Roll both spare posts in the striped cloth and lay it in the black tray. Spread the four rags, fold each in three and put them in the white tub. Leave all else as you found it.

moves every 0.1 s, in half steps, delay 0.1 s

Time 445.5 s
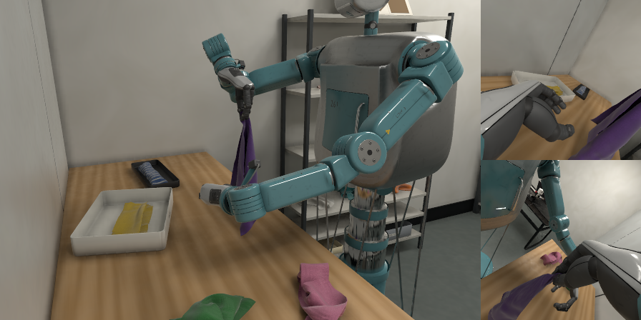C517 R500544509505600492554491416000t512541625i521545624m505551625e497532591 L485590478522537590597500477035t515478624i521428625m504428625e562556450

R506500502502480500500 L492500506498504500500
R502500500502488500500
L498500500500502500500
hold
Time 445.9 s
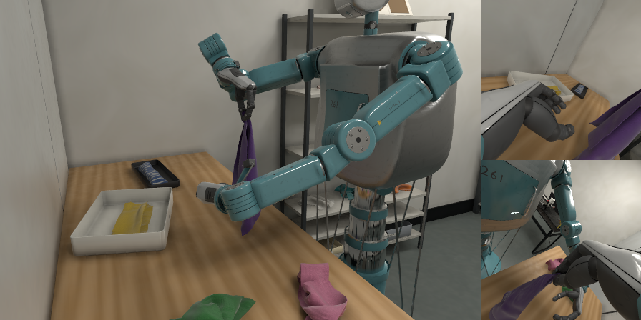C517 R501544509506600494567491426000t511541625i521545624m505551625e497530588 L483590480525538589596500473035t515478624i521428625m504428625e557550452

hold
hold
R502500500
hold
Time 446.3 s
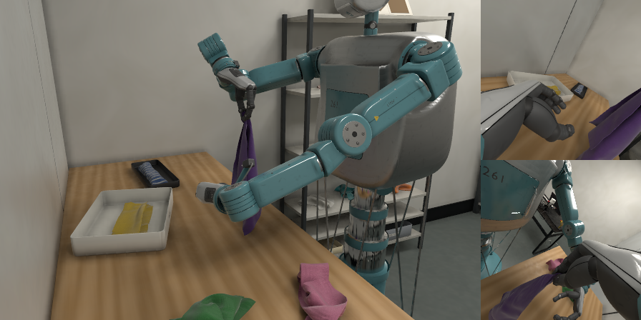C517 R501544509506600494567491426000t511541625i521545624m505551625e497530588 L483590480525538589596500473035t515478624i521428625m504428625e555547452

hold
hold
hold
hold
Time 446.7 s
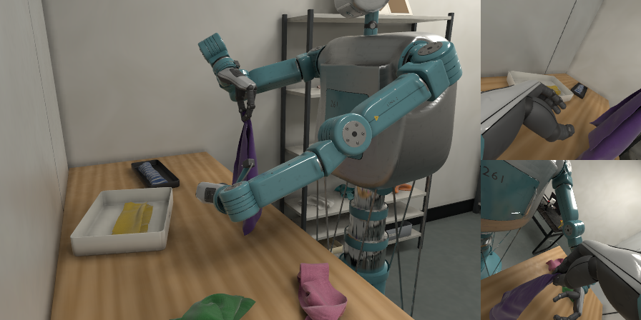C517 R501544509506600494567491426000t511541625i521545624m505551625e497531588 L483590479526538589596500472035t515478624i521428625m504428625e554547452

hold
hold
hold
hold
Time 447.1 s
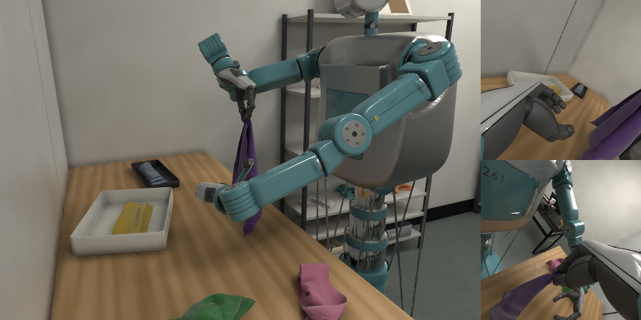C517 R501544509506600494567491426000t511541625i521545624m505551625e497531588 L483590479525538589596500472035t515478624i521428625m504428625e554547452

hold
hold
L499510526
L497518554
L498524572
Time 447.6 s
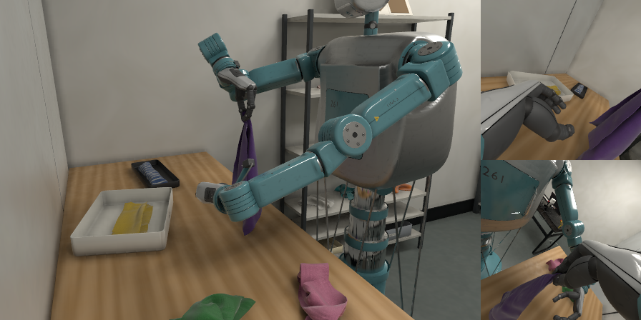C517 R501544509506600494567491426000t511541625i521545624m505551625e497530588 L483590481525538589596500473035t515478624i521428625m504428625e556549453

L498524574
L502524574
L504520570
L507516564
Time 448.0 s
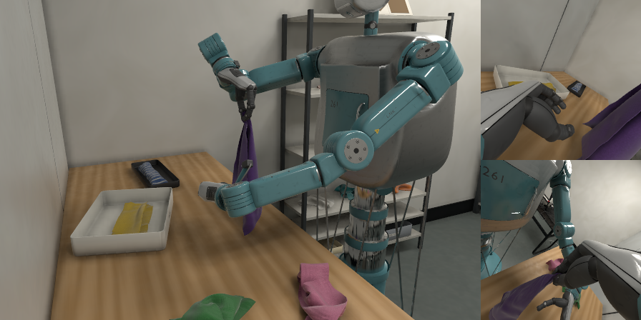C517 R501544509506600494567491426000t511541625i521545624m505551625e497530588 L483595496526538589596500472035t515478624i521428625m504428625e560558459

L511512556e525530517
L512510547e524526507
L512506541e522522505
L512502535e518520509
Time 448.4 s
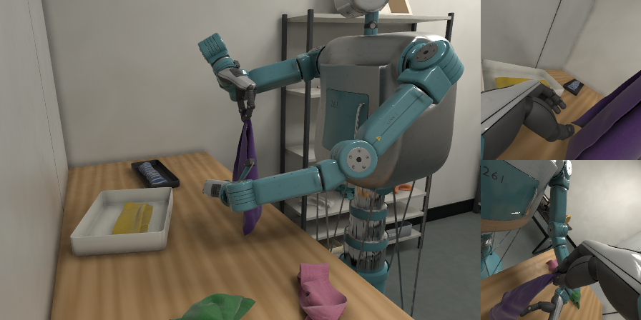C517 R501544509506600494567491426000t511541625i521545624m505551625e497530588 L485598508526538589596500472035t515478624i521428625m504428625e564564463

L510498532e517516509
L507496526
L505494520t500498500i500502500m500503500
L505496512t501496500m500501500
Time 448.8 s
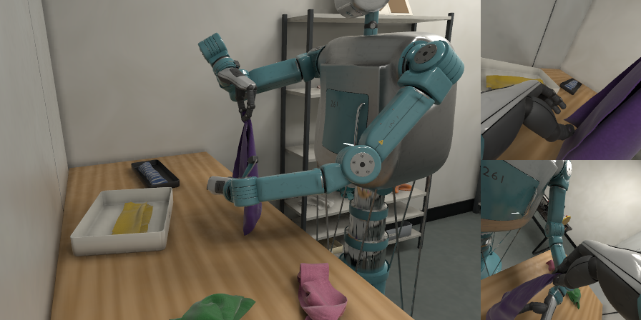C517 R501544509506600494567491426000t511541625i521545624m505551625e497531588 L487598515525538589596500473035t515478624i521428625m504428625e568568465

L504500504t500498500m500502500
L504500498t500498500i500502500
L504500498t501492498i499506499m500504499
L504500498t500496500i500505500m500504500
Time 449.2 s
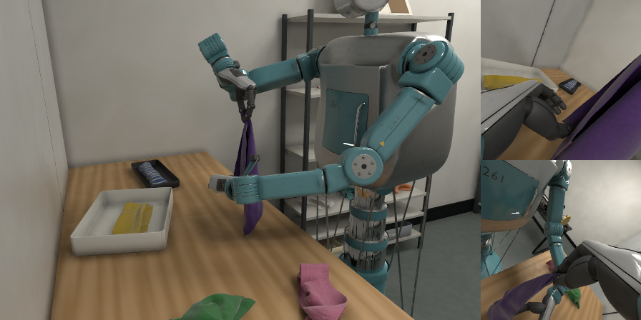C517 R501544509506600494567491426000t511541625i521545624m505551625e497531588 L488598516525538589596500473030t515475624i521430625m504430625e569569465

L504500500t500497500i500504500m500504500
L504500500t499499501i500503501m500504501
L504500500t500498500i500504500m500504500
L504500498t500497500i500505500m500505500
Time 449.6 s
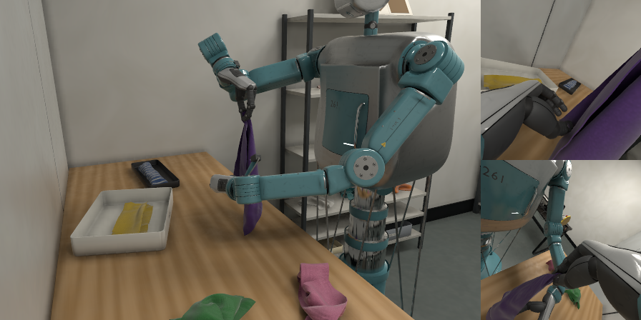C517 R501544509506600494567491426000t511541625i521545624m505551625e497531588 L489598516525538589596500472021t515471624i521436625m504434625e570570465

L504500498t500496500i500506500m500505500
L504500500m500505500
L504500500t500497500i500506500m500505500
L504500500t500496500i500506500m500505500
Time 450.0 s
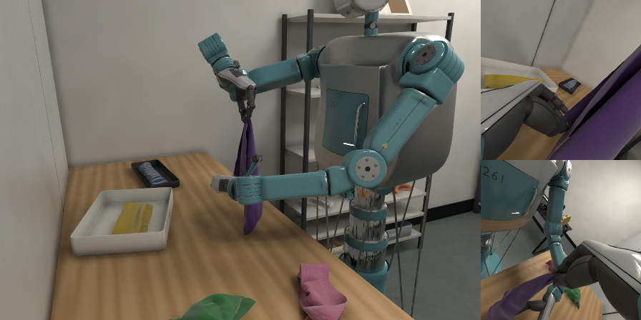C517 R501544509506600494567491426000t511541625i521545624m505551625e497531588 L489598516525538589596500473011t515467624i521442626m504440625e571570465

L504500498t500496500i500506500m500505500
Lt500496500i500507499m500505500
Lt500496500i500507498m500505500
Lt500496500m500505500
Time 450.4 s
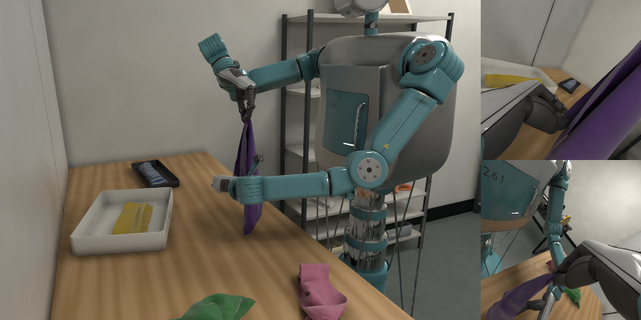C517 R501544509506600494567491426000t511541625i521545624m505551625e497531588 L490598516525538589596500473001t515463624i521448626m504446625e571571464

Lt500494500m500506500
Lt500493500
Lt501490497i499507498m501503498
Lt502479492i498514494m501507496
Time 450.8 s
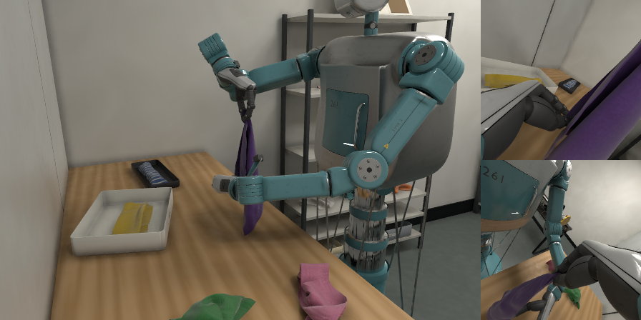C517 R501544509506600494567491426000t511541625i521545624m505551625e497531588 L490598516526538589596500473000t515462626i522449626m504451626e571571464

Lt504471487i497520491m501510494
Lt504471487
hold
Li497519491m502508496
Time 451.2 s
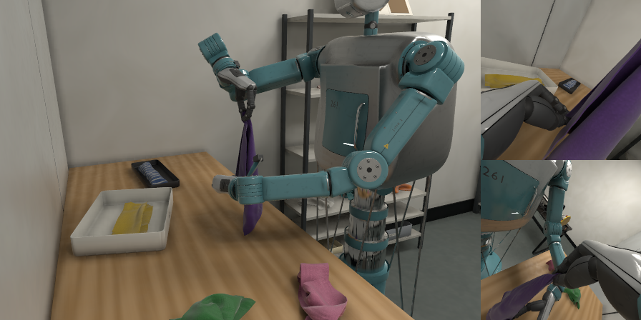C517 R501544509506600494567491426000t511541625i521545624m505551625e497531588 L490598516526538589596500472000t514459625i522451625m503453625e571571464

hold
hold
hold
hold
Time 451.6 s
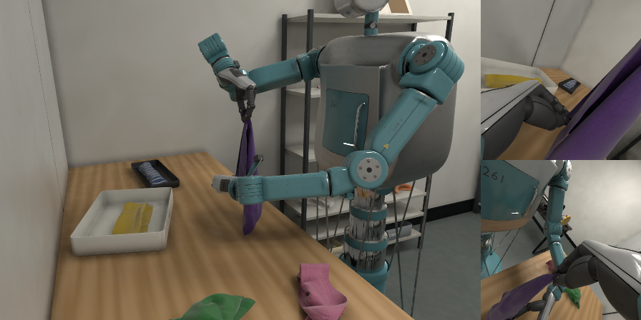C517 R501544509506600494567491426000t511541625i521545624m505551625e497531588 L490598516526538589596500472000t514459625i521452625m503455625e571571464

hold
hold
R496498500500508500500 L497500490498496500500
R490496503500516500500 L495498478496494500500
R488496503500522500500 L494498470494494500500
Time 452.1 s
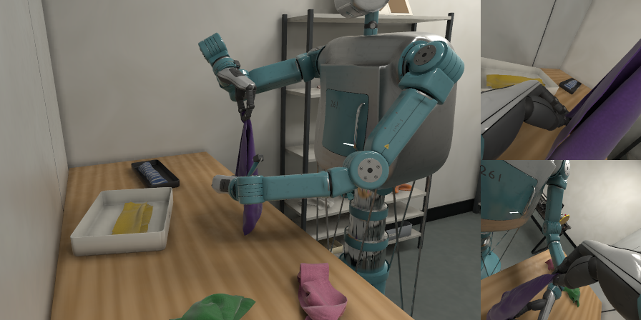C517 R501544509506600494564491423000t511541625i521545624m505551625e497531588 L490597514524539589597500474000t514459625i521452625m503455625e572571464

R486496503498524500500 L492496468492494502500
R486498503498526500500 L492494466492492502500
R484498505500528500500 L492494464492492500500
R484498505500530500500 L494492462492492500500
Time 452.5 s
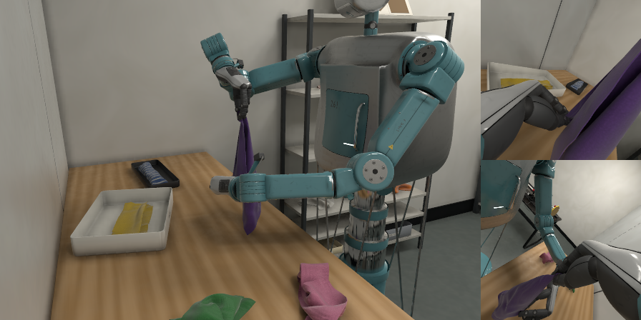C517 R498543510505600492551491415000t512541625i521546624m505551625e497531593 L488597509520543588598500478000t514459625i521452625m503455624e573571460

R482498505500532500500 L494490460490490503500
R480498505500532500500 L494490460490490503500
R478498505500532500500 L494490460490490503500
R478498505500534500500 L494486460490490503500
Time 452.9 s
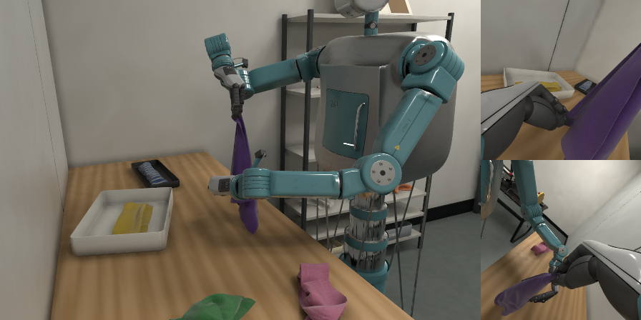C517 R494543511503600492528491405000t512541625i521546624m505550625e497531597 L486595499513550586599500485000t514459625i521452625m503455624e575571456

R476500507500536500500 L494486458488490501500
R474502507502538500500 L494482458484488501500
R474502507502538500500 L496480456480488499500
R472502507502538500500 L498478454478486499500
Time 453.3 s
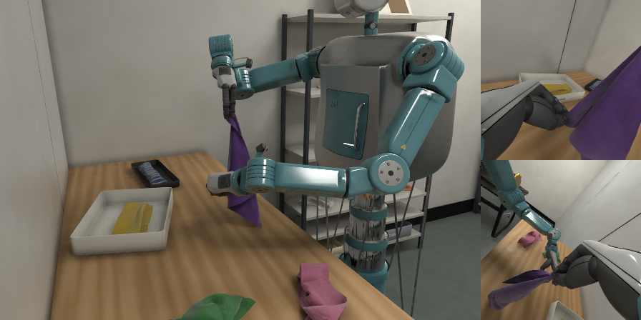C517 R489543512501600492503492400000t513541625i521546624m505550625e498531601 L485592491505558581600500494000t514459625i521452625m503456624e578570451

R470504510502538500500 L496474454476486499500
R469506512502538500500 L496472456476486499500
R469508512502538500500 L498470458476488499500
R468510510502538500500 L498468462476488499500
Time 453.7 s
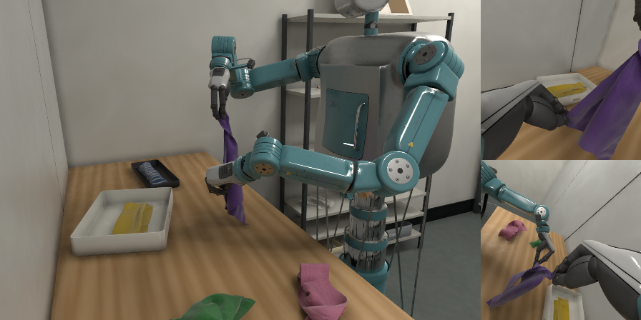C517 R483544514499600493479493403000t513541625i522547625m505550625e498530604 L484588482499569572600499502000t514459625i521451625m503456624e580568444

R468510508502538500500 L498466466476486499500
R470508508502538500500 L500466470476486499500
R472508507502536500500 L501466476476488497500
R474510505500534498500 L499464482476488495500
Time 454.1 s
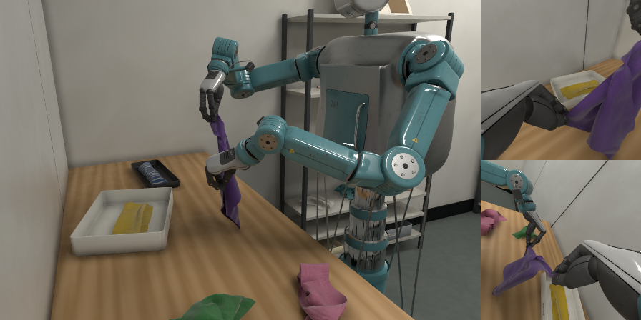C517 R476547516498600495450494414000t513541625i522547625m505549625e498530605 L483580474492582557599500513000t514459625i521451625m503456624e580564439

R474514505498534494500e500498498 L499462486476488493500
R476516505498534494500 L499462488476488493500
R476514505498532494500 L499462488476488493500
R478516503498530494500 L499462490478488493500
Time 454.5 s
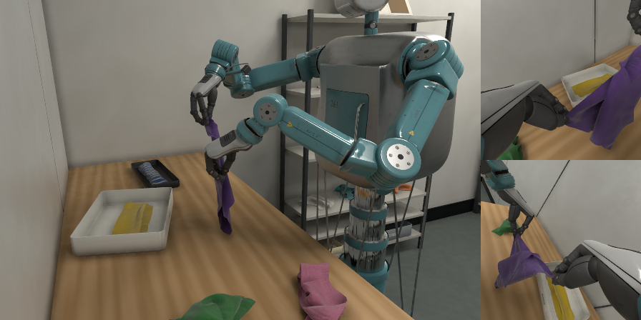C517 R471549517500600494431496428000t514541625i522547625m505549625e498530604 L483573470492591541597499522000t514459625i521451625m503457624e576559437

R478516501498530496500 L500462492478488493500
R480518501500528496500 L500462494478490493500
R480518503500528496500 L502462494480490495500
R482516503498526496500 L500464496482490495500
